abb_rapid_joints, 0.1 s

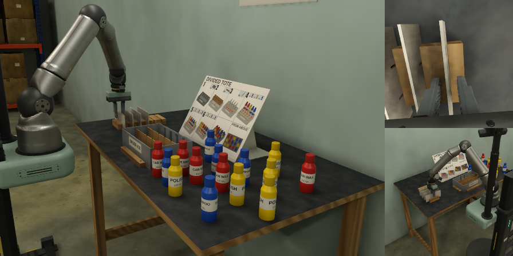R joints -15 36 30 104 -24 46 -29, 443 318 61, 0 1 -100, -100 5 0, 22. Torso joints 521. Base. Camera -96 -1261 482, 50 82 -28, 86 -52 1
MoveAbsJ [-15.2,36.4,30.2,103.9,-24.2,46.0,-29.5], vmax, fine, tool0;
g_MoveTo 22.2;
Set_torso [521.2];
Set_base [0.0,0.0,0.0];

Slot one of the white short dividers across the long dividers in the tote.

MoveAbsJ [-15.2,36.5,30.2,103.8,-24.2,46.0,-29.5], vmax, fine, tool0;
g_MoveTo 0.2;
